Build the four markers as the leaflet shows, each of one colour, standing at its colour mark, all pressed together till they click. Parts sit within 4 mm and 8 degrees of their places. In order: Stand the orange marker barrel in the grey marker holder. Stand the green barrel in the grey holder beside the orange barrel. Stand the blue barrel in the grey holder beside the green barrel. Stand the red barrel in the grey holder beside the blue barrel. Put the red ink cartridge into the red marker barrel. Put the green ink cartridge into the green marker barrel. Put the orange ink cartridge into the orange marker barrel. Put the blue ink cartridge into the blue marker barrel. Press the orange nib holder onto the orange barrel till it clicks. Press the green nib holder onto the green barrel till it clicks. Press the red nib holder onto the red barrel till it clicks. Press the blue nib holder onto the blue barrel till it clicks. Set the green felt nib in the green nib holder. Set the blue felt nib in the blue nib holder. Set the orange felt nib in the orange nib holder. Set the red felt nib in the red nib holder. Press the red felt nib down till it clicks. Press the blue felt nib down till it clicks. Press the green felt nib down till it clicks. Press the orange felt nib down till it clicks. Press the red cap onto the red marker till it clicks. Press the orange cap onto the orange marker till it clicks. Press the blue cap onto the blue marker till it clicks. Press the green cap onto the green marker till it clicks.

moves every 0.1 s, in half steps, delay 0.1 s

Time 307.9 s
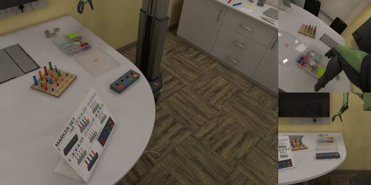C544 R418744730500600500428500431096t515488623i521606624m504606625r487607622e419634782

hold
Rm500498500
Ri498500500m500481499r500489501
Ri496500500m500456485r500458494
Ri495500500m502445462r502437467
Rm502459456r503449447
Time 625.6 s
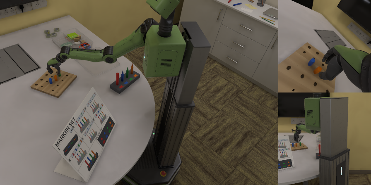C544 R379791585500600500406500534037t515521624i524573625m506573625r490541566e476738576

hold
hold
hold
hold
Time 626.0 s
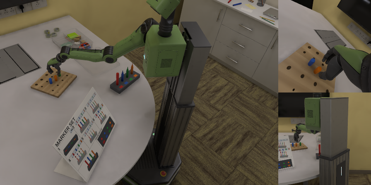C544 R380791585500600500406500534037t515521624i524573625m506573625r490541566e476738576

hold
R500498500
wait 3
R498510496500498500500t500505500i500496500m500495500
R498522493500496500500
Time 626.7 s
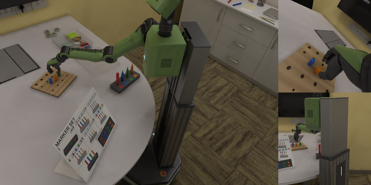C544 R379791585500600500406500534037t515521624i524573625m506573625r490541566e476738576

R498526493m500495500
R498526496500498500500t500504500i500496500m500495500
R499524499500498500500m500495500
R500522500t500503500i500497500m500495500
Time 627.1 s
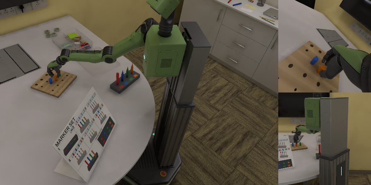C544 R379797584500600500405500532025t515527624i524568625m506566625r490541566e475737574

R500514500t500504500i500496500m500495500
R500508500m500495500
Rt499504500i500496500m500495500
Rt499499500i500496500m500499500
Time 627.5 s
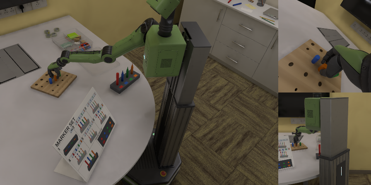C544 R379799584500600500405500532017t516530624i524563625m506560625r490541566e475736574

Rm500501500
Rt500499500i500496501
Ri500496501
Ri500495500
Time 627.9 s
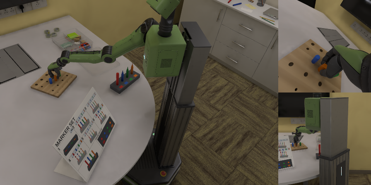C544 R379799584500600500405500532016t515529625i524560626m506561626r490541566e475737574

Rt500502500m500499500
Rt501507499i499497499m500497499
Rt501509498i499497499m500496499r500500497
hold
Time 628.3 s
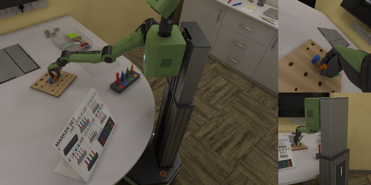C544 R379799584500600500405500532014t515530625i524558626m506559625r490541566e475737574

Rt501509498i499494498m500496499r500500497
Rt501510498i499493498m500495498r500500497
Rt501511497i498492497
R501496499r500500497
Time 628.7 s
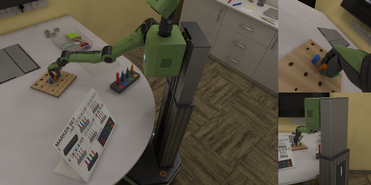C544 R379799584500600500405500532012t515530625i524557626m507559625r490541561e475737574

R504480498r500501497
R508462497500502500500
R526444491500504500500
R547432486500506500500r500501498
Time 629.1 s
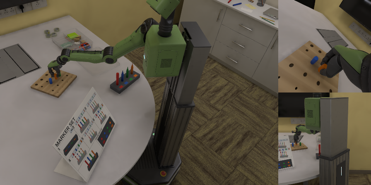C544 R381793583500600500406500533012t515530625i524557626m507558625r490542558e477738575

R567424479500506500500t501513497m499495498
R578420475t502515495i499492497m499494497
R581426475500504500500t502516495r500501499
R575436476
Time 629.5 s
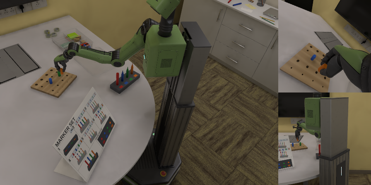C544 R396777579499600500407499536012t515531624i524557626m506558625r490542556e488747578

R561450479500502497500i498491497
R547464483
R526480488
R510492495
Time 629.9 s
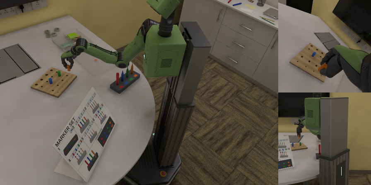C544 R408767575499600500407499537011t515531624i525557626m506558625r490543556e496751581

Rt502513496i498492497
Rt501510497i498493497m500496498
hold
Rt501511497i498494498
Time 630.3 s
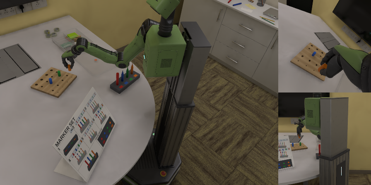C544 R408766575500600500407500537012t515531624i524557626m506558625r490543556e496751580

B498500499
B492500497
R501500499 B482500494
B472500490
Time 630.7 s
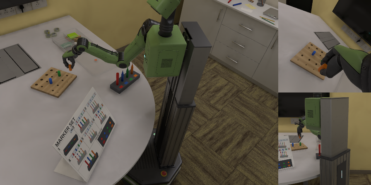C544 R410767576500600500407500538012t515531624i524557626m506558625r490543556e497751581

B462500487
B453501483
B446501480
B440501480
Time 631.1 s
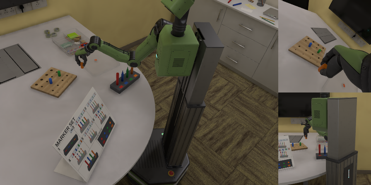C544 R431767585500600500409500542012t515531624i524557626m506558625r490543556e516751585

R503498500 B436501479
R503498500 B434501476
B433502475
B434502476
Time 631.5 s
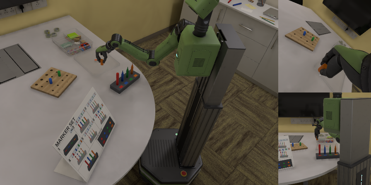C544 R465766597500600500412500548012t515531624i524557626m506558625r490543556e548751591

B437501479
B442501481
B449501481
B456501484
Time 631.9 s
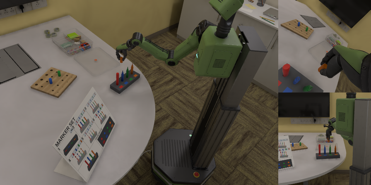C544 R497766606500600500416500554012t515531624i524557626m506558625r490543556e580751594

B465501488
B474500492
R496502499 B485500496
hold
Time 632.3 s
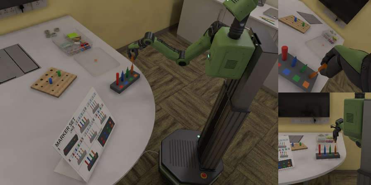C544 R514766610500600500418500557012t515531624i524557626m506558625r490543556e599751596

hold
hold
hold
hold
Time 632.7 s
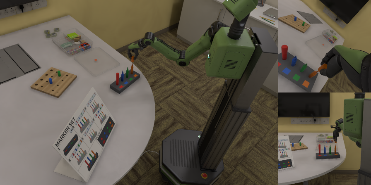C544 R514767610500600500418500557012t515531624i524557626m506558625r490543556e600751596

hold
hold
hold
hold
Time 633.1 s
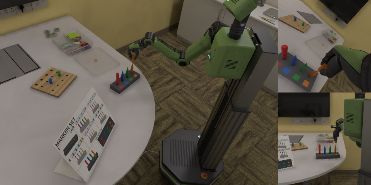C544 R514766610500600500418500557012t515531624i524557626m506558625r490543556e601751596

hold
R498506496500498500500t502517495i498491497m500494498
R497516495500496503500t502520493i498489496m500492497
R498524496
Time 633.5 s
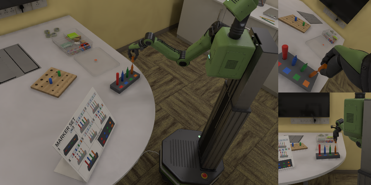C544 R514767609500600500417500556012t515531624i524557626m506559625r490543556e601751595

R500528500
R500530500500498500500m499491496
R501526499
R501520499
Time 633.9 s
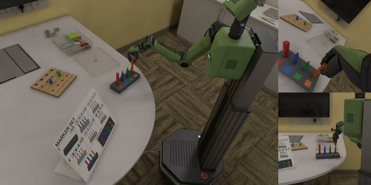C544 R514773609499600500416499555011t515532624i524557626m507559625r490543556e603753594

R500518500500498500500
R500520500
R500520500500498500500
R501520499
